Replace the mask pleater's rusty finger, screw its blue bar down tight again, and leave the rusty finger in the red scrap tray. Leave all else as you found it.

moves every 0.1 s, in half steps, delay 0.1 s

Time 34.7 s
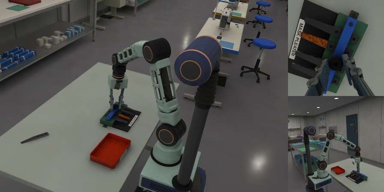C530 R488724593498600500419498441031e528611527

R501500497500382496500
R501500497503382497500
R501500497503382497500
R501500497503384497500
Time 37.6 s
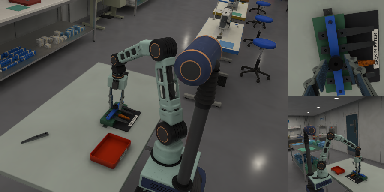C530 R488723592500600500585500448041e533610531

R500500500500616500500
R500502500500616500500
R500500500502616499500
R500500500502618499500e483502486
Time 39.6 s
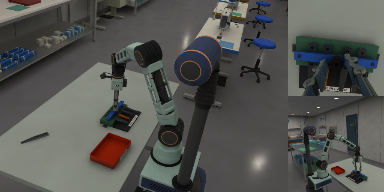C530 R487724592500600500518500598041e516614520

R502500499500618500500
R500500500502608499460
R500500500502572499500
R499500498500528500500
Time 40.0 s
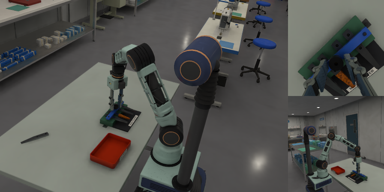C530 R488724592500600500585500553033e510616516

R500500500500508500500
hold
hold
R500500500500450500500
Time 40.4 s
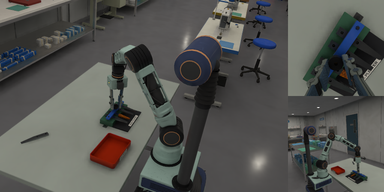C530 R488724592500600500588500547031e509617516

R500500500500400500500
R500500500498384501500
R497500499498384501500
R497500499499382498500
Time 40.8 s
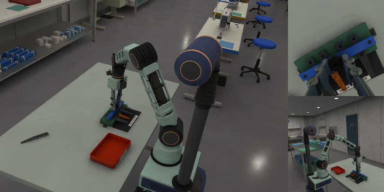C530 R488724593500600500536500593030e516613520

R497500499497384499500
R497500499497382499500
R497500499497384499500
R499500498497384499500
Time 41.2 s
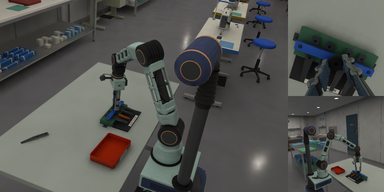C530 R488723593500600501450499587030e522612523

R498500496497382497500
R498500496498384496500
R498500496498382496500
R498500496498380496500
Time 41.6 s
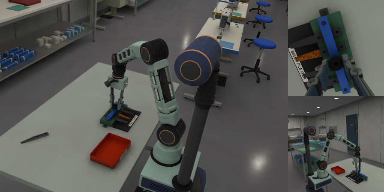C530 R488723593499600501401499515030e526611526

R498500496498382496500
R500500496500380496500
R500500496500382496500
R501500497500384496500
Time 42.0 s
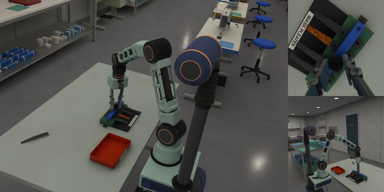C530 R488723593498600500427499432030e529610528

R501500497501382497500
R501498497503382497500
R501498497503384497500
R501498497504382498500
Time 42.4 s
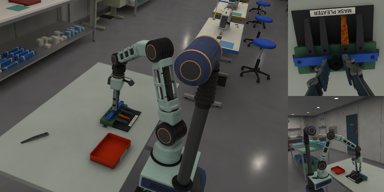C530 R488723593499600499519499402030e531610530

R501498497502384499500
R502496499502382499500
R502496499502382499500
R500494500502384499500
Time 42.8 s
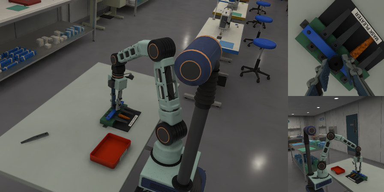C530 R488723592500600499588500453030e533610532

R500494500502390499500
R500494500501432502500
R500494500501476502500
hold
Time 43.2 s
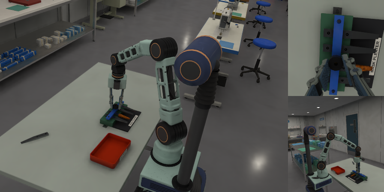C530 R488723592500600500600500504030e535610532

hold
R500496500
R500498500501500502510
hold
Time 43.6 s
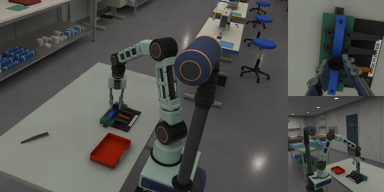C530 R488723592500600500600500504035e535610532

hold
hold
R502498499
hold
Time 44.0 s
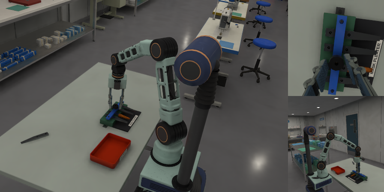C530 R488723592499600500600501504041e535610532

R500502500
hold
hold
R500500500500550500500
R500500500500598500500
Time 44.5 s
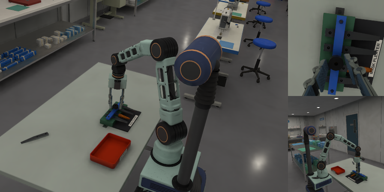C530 R488723592499600500599501489041e534610532

R500500500500614500500
R500502500500616500500
R500502500500616500500
R500500500500616500500
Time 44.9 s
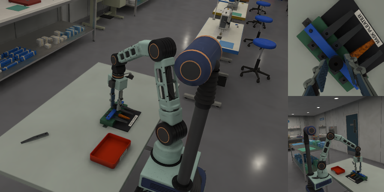C530 R488723592500600500555500416041e532610530

R500500500500614500500
R500500500500618500500
R499500498500616500500e483502488
R499500498500614500500
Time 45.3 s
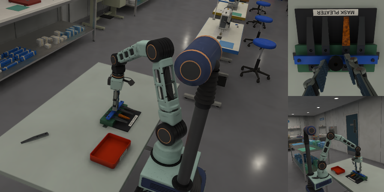C530 R488723592500600500470500405041e529610528

R500500500500616500500
R501500502500608500460
R500500500500570500500
R499500498502530499500
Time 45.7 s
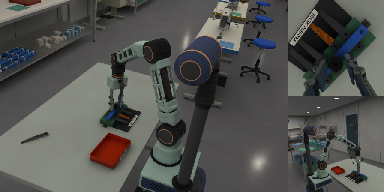C530 R488723593500600500413500451031e527611527

R499500498
R499500498500500500500
hold
hold
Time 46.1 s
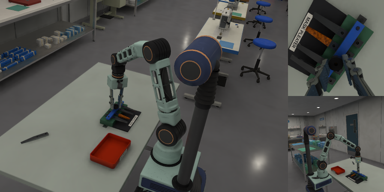C530 R488723593500600500412500453030e527611527

R499500498500450500500
R499500498499400498500
R499500498499382498500
R499500498499380498500
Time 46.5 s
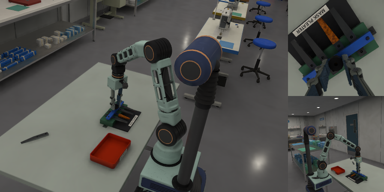C530 R488723593500600500452500412030e529610528

R499500498499380498500
R499498498499380498500
R499498498499380498500
R499498498499380498500
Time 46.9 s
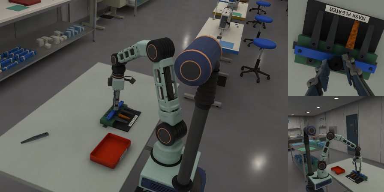C530 R488723593499600500540501408030e532610530

R499496498499382498500
R500496500500384500500
R500496500500382500500
R500498500500390500500
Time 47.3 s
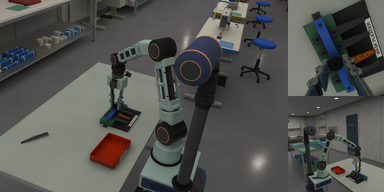C530 R488722592500600500599500484030e534610531

R500498500500432500500
R500500500500476500500
R500500500
hold
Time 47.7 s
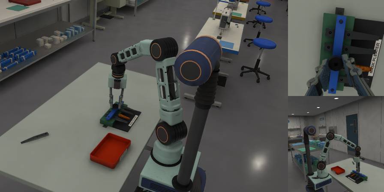C530 R488722592500600500600500504030e535610532

hold
hold
R496484502500502500500
R486470504500510500500
R456472514500532500500
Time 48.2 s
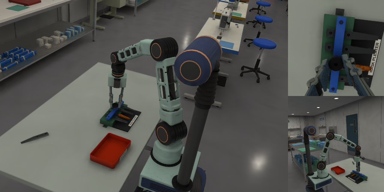C530 R486719593500600500600500500030e535610531

R422486527500554500500
R402496537500568500500
R399500538500572500500
R400500536501572502500
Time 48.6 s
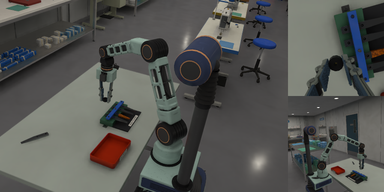C530 R467717600501600499589499455030e522617539

R400506536503572501500e422552527
R411528532503564501500e423556525
R424554526501554502500
R457572516502532504500
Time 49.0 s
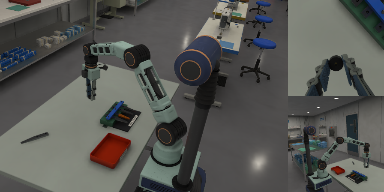C530 R446725607501600499555499417030e505630546

R485580507
R499560503
R503538501
R502516499500500500500
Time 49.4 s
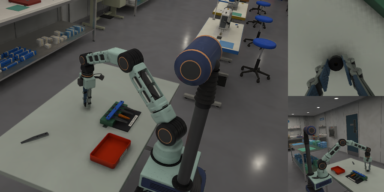C530 R445736608500600500553500415030e502634548

hold
R500502500
hold
R500502500500500500513
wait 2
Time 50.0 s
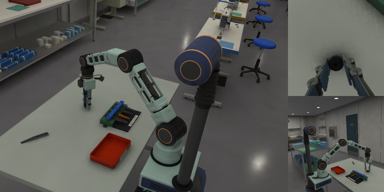C530 R445737608500600500553500415038e501634548

hold
hold
hold
R500484500
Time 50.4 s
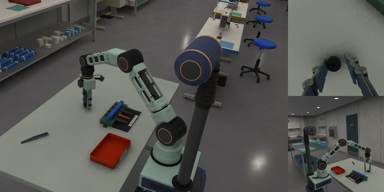C530 R445737608500600500553500415044e501635548

R502462499
R507434497501496497500
R517420494505492491494
R539434484512482483500
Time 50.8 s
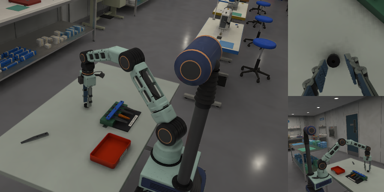C530 R447726607501600501555500417044e504630545

R561460474519472476500
R571482472522468472500
R571494472525468473500
R569500472526468475500
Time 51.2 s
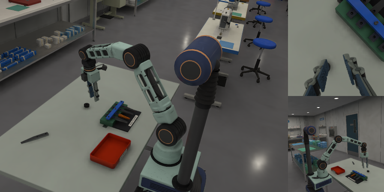C530 R460719602517597518571501430038e510620532

R568498471527468477500
R567500473527470478500
R565500474528470480500
R563500473529472482500
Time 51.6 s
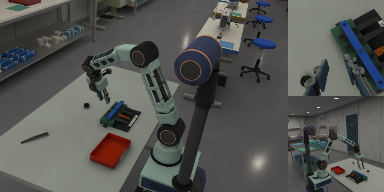C530 R477719595525586545587500451038e519612520

R556500474526474486500
R543500482520480491500
R528500489513488494500
R513500494507494497500
